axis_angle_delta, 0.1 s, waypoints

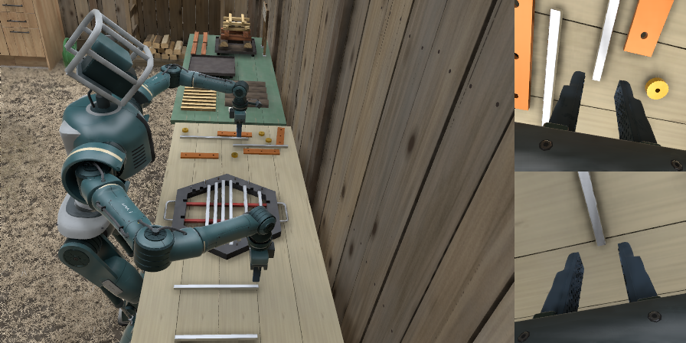R 496 -324 76, 0 0 -100, -1 100 0, 36. L 455 473 77, 1 -1 -100, 1 -100 1, 31. Base. Camera 391 -1133 1037, 8 80 -59, 100 -5 7

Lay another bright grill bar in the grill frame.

right position: 0.0 0.1 0.0
left position: 5.0 0.1 -2.0; rotation: 0.94 0.25 0.23 0.4; gripper: 2.1
base: 0.0 0.0 0.0
